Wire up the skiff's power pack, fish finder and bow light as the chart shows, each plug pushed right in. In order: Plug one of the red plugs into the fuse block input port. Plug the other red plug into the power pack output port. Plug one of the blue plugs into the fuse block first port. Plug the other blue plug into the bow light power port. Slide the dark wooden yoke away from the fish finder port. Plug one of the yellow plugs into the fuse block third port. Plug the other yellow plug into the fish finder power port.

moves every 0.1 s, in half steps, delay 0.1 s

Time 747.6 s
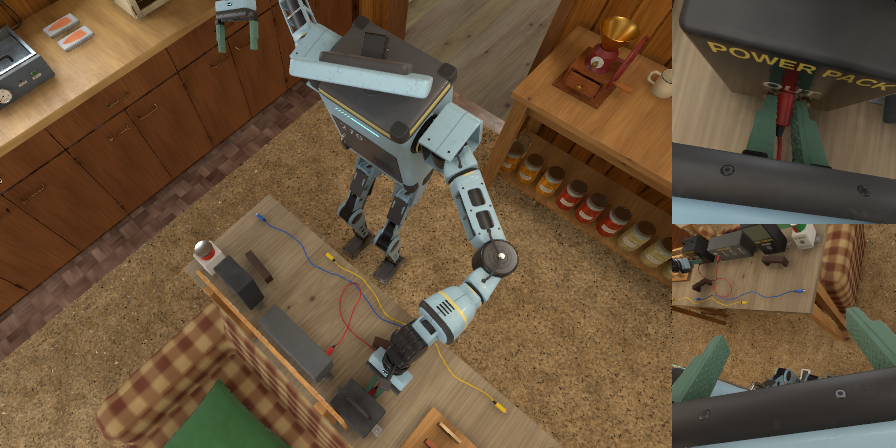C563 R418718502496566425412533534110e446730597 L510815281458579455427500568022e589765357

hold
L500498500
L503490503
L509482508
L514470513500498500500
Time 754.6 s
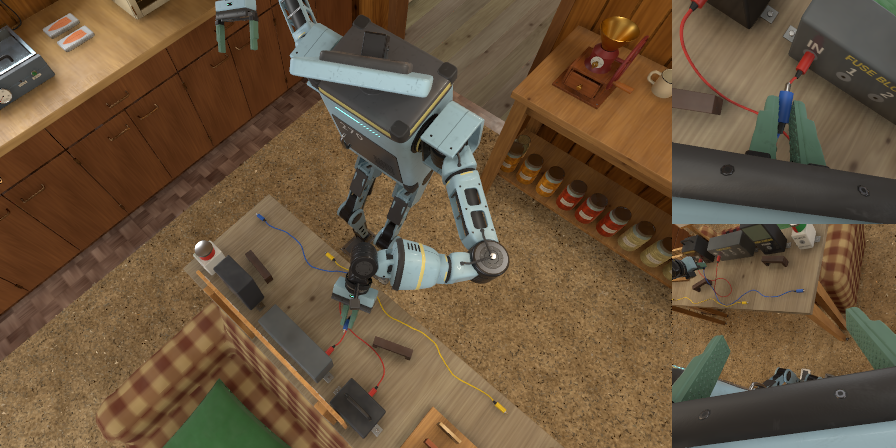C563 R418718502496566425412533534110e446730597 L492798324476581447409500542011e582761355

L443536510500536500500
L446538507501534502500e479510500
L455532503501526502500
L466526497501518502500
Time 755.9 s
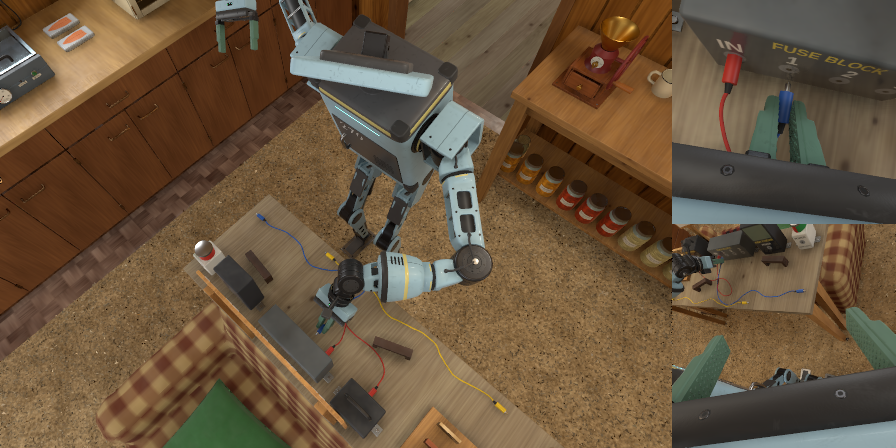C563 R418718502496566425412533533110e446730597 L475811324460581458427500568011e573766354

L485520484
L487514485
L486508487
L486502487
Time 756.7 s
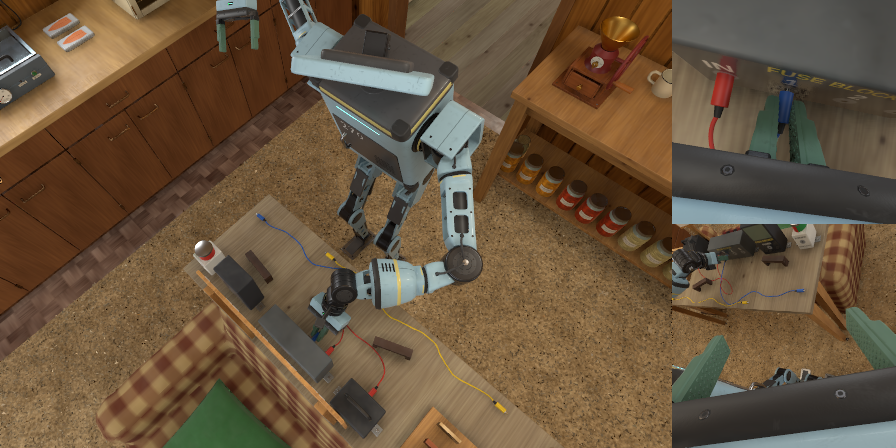C563 R419717502496566425412533533110e446730597 L471815319461582458427500568011e568768355

hold
L490500488
L493500491
L497500497
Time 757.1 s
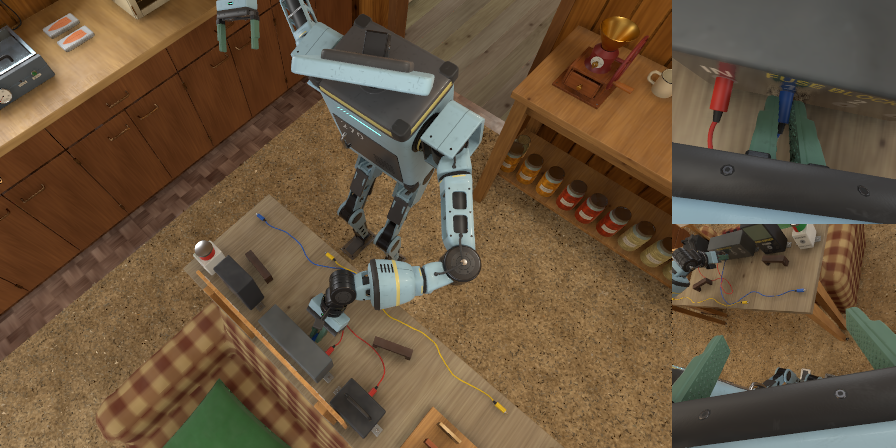C563 R419717502496566425412533533110e446730597 L471815318461582458427500568011e567769355

L497500497
hold
L497500497
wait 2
L499500498
L500500500
L502500501
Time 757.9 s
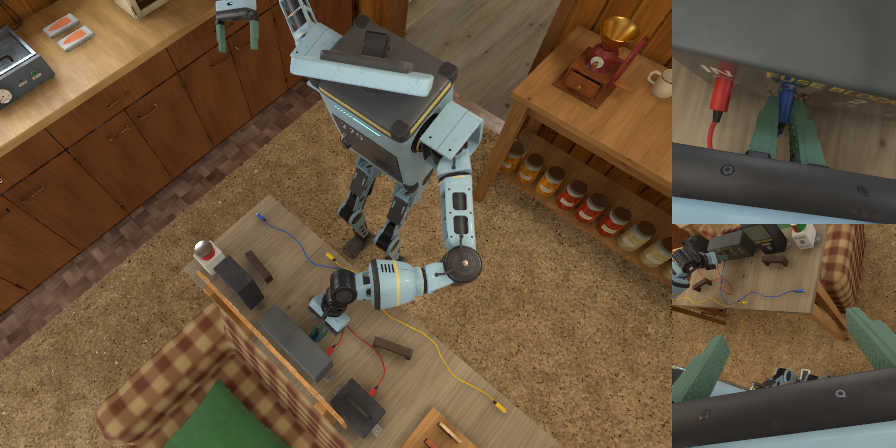C563 R418718502496566425412533533110e446730597 L471815318460582458427500568011e568769355

L503500503
hold
hold
L502500501
L501500502501500498520
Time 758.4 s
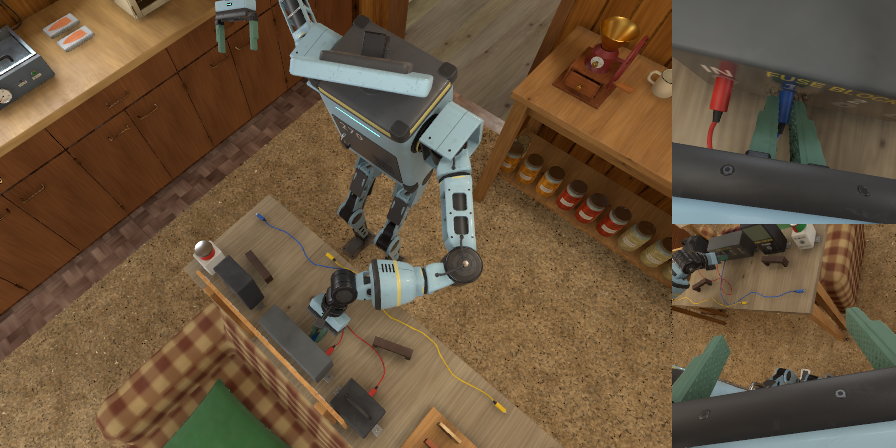C563 R418718502496566425412533534110e446730597 L471815318460581457427500568011e568769355

hold
L500498500500500500500
hold
L502498499
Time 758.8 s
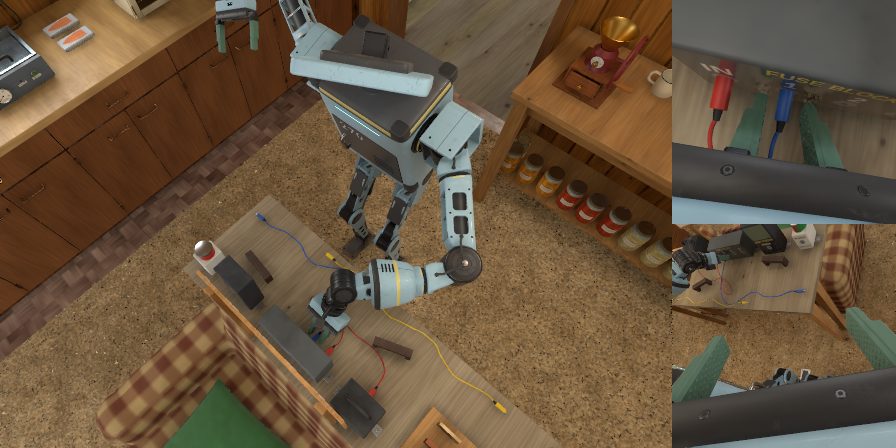C563 R418718502496566425412533533110e446730597 L471815319461582458427500568031e568769355

L506490505
L509476510
L510460520500502500500
L507454533500506500503
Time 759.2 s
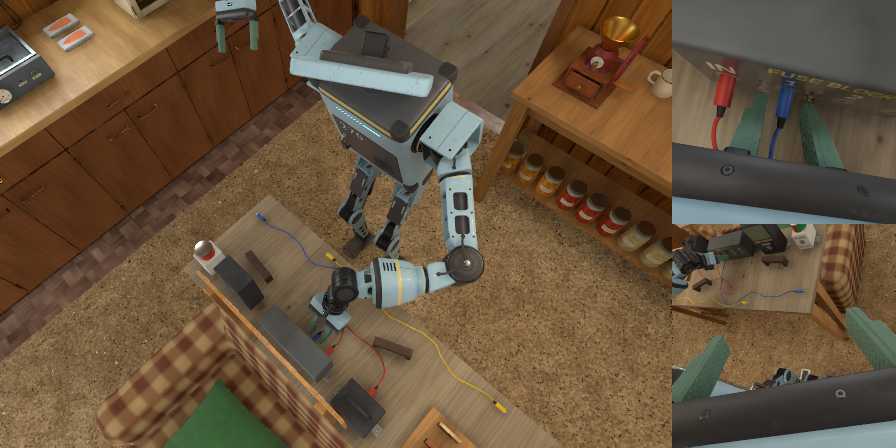C563 R418718502496566425412533533110e446730597 L472812320460581458427500568031e569768354

L490466553500516500500e507482496
L472486570500528500500
L457498581500534500500
L450502587502538501500
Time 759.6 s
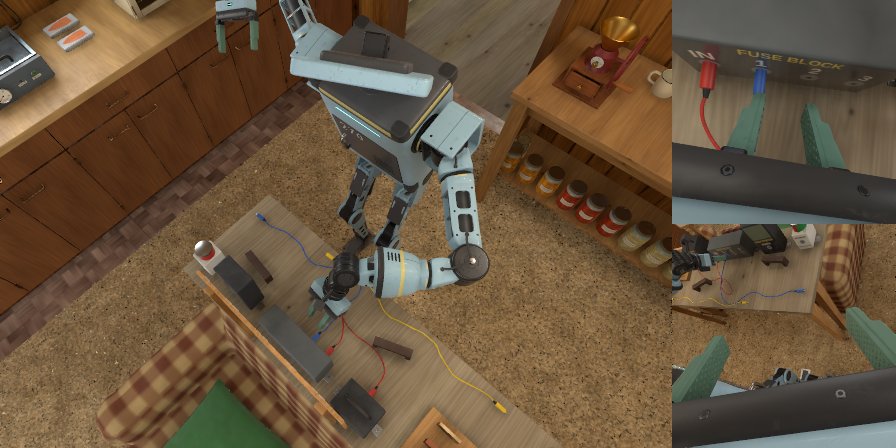C563 R418718502496566425412533533110e446730597 L470805330455581462435500576034e571765354

L449504590502540501500
L449504590501538502504
L449504592501538502500e461502503
L451504591501540502500
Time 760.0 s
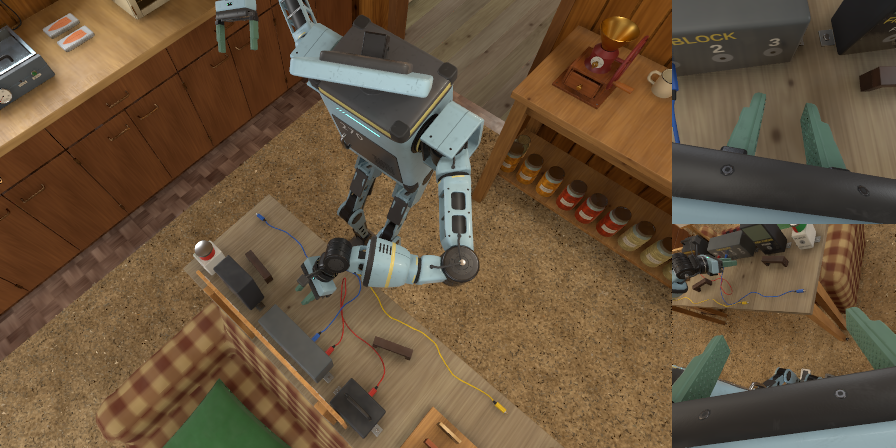C563 R418718502496566425412533534110e446730597 L459806349446581477459499591038e564767354

L451502589500540500500
L451506591500538500504
L451504591501538502500
L453504590501540502500
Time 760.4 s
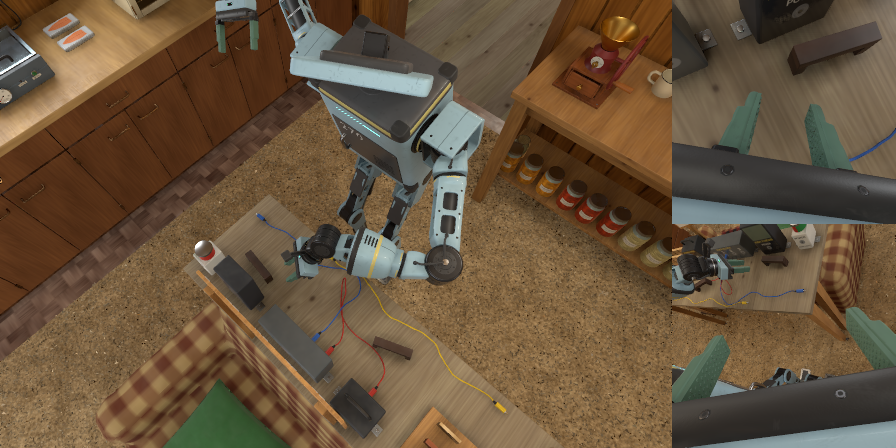C563 R418718502496566425412533534110e446730597 L448807369441581493487499599042e554768355

L453504590501540502500e444502514
L453504590501538502503
L453504590501538502500
L455504590500538500500
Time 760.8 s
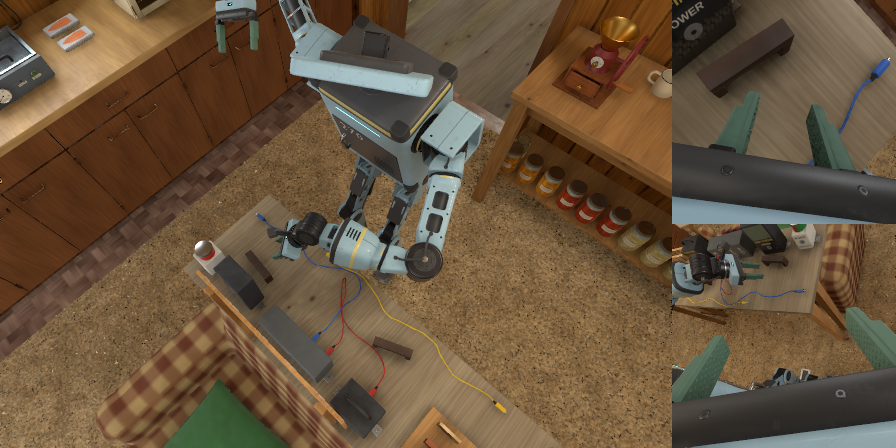C563 R418718502496566425412533534110e446730597 L437808388441580510517499599045e542769358

L455504590500538500500
L455502590501540502504
L457504589501540502500
L460504584501536502500
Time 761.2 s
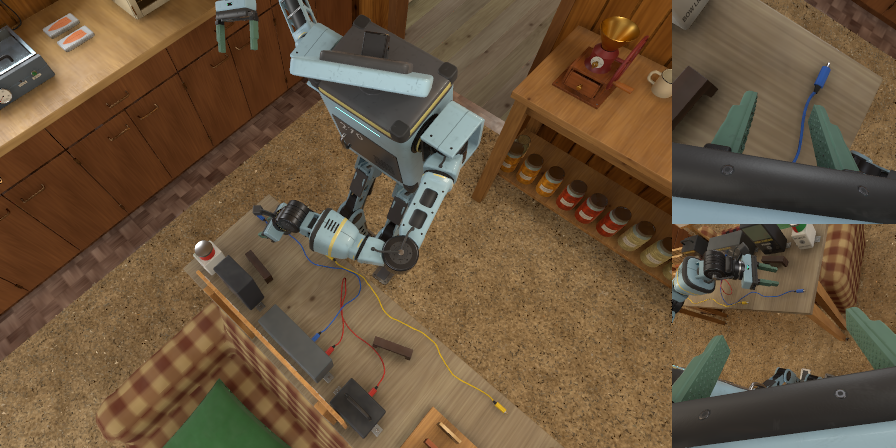C563 R418718502496566425412533534110e446730597 L427809407446580527544499590049e528770365

L467502568501528502500
L478500546501520502500
L490500522
L497502505500502500500
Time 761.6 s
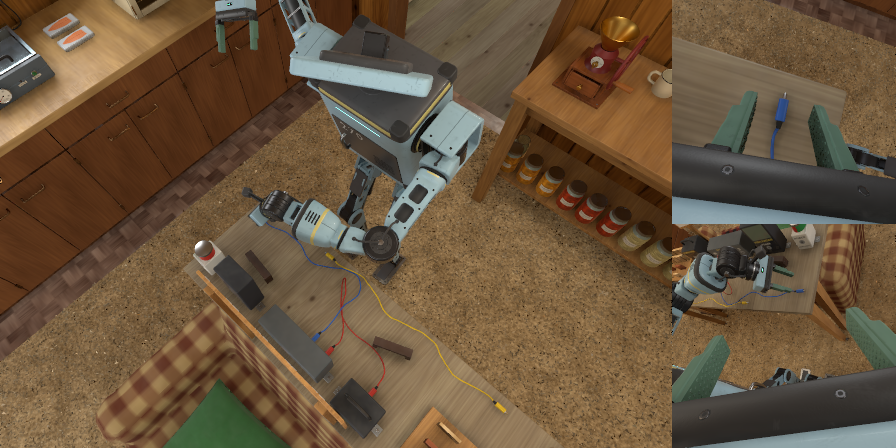C563 R418718502496566425412533534110e446730597 L420809422453579538563500578049e517771373

hold
L500500500
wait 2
L500514500500500500495
L500528500500500500484
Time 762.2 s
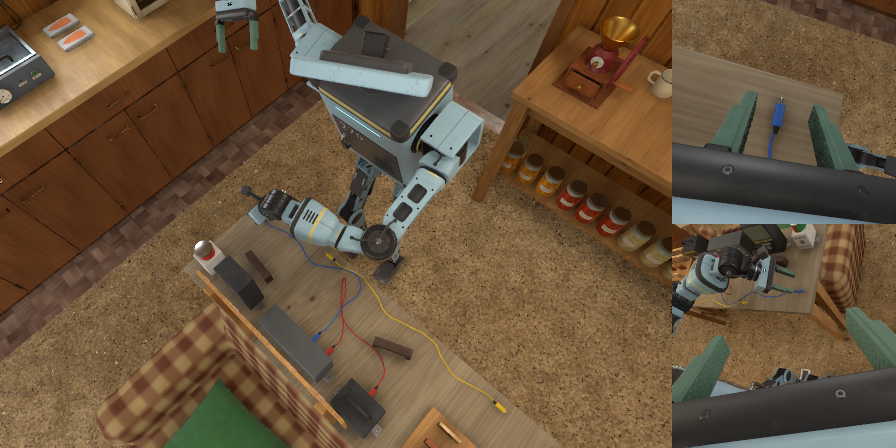C563 R418718502496566425412533533110e446730597 L419810423453579539564500577049e516772373

L501546502
L501552504
L501550504
L498536501
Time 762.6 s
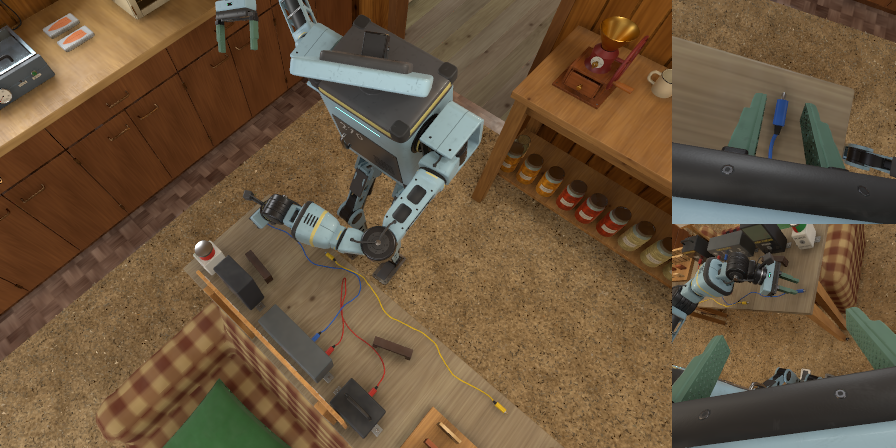C563 R418718502496566425412533533110e446730597 L420818423453579539564500577033e517776374

L500526500
L500514500
L500506500
hold
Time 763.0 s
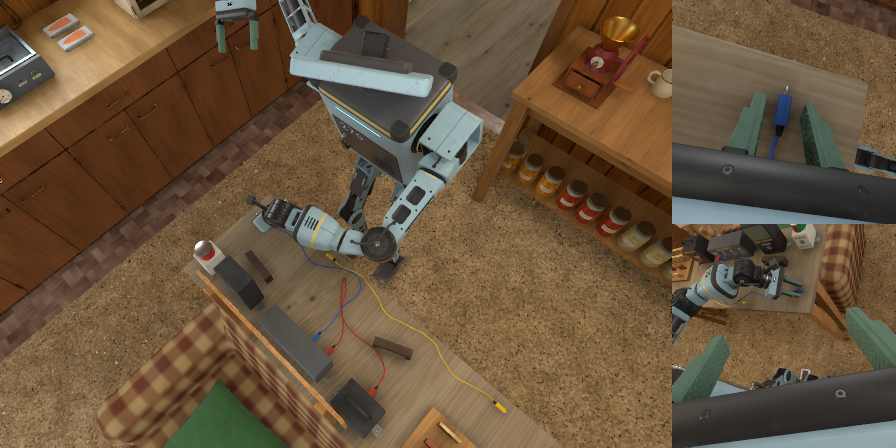C563 R418718502496566425412533533110e446730597 L419824423453579539564500577033e517779376

L500500500500498500466
L500500500
L500500500500500500500
hold
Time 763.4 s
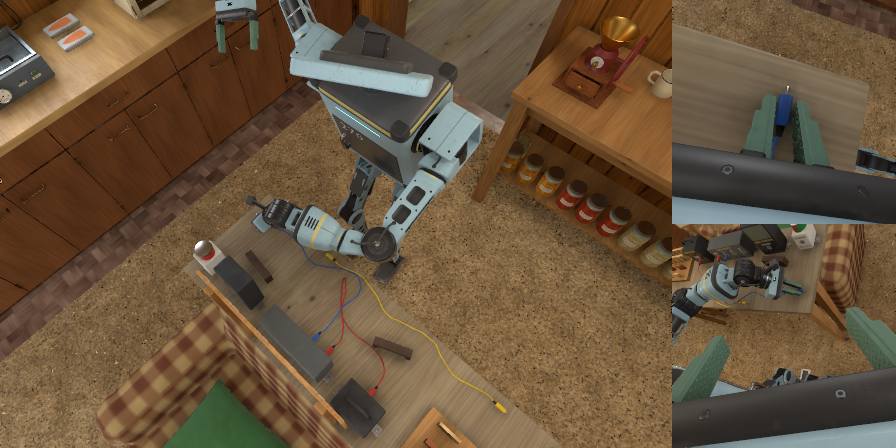C563 R418718502496566425412533533110e446730597 L419825423453579538563500578012e517779376

hold
hold
L500490500
L500478500
L499456498500498500500
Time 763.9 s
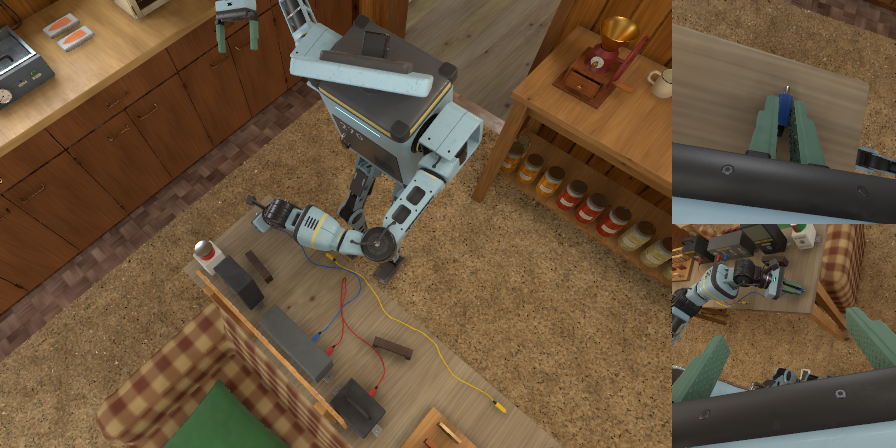C563 R418718502496566425412533533110e446730597 L419824423453579538563500577011e517779375

L499436498500496500500
L494420493500488500500
L488412489500478500500e492444488
L485410484499468498500
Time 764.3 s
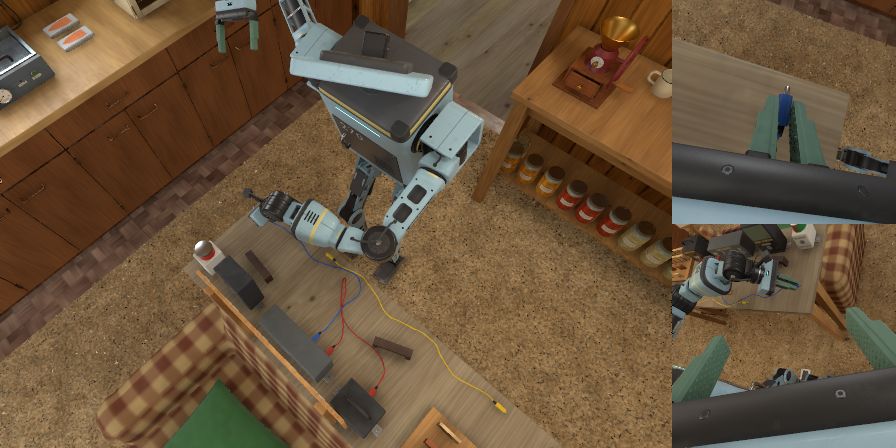C563 R418718502496566425412533533110e446730597 L419811423451579536560500580011e516773373

L484410482499464498500
L484410482500462500500
L484406480498460501500
L484408480500460500500
